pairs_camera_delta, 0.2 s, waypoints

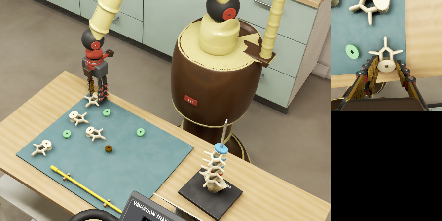R -274 -64 1975, -4 69 72, -79 -47 40, 42. Base. Camera 1417, 5 -70 -72

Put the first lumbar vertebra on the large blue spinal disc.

position x=+0 y=-5 z=-6 grip=-5 | base forward=+0 left=+0 turn_left=+0.0
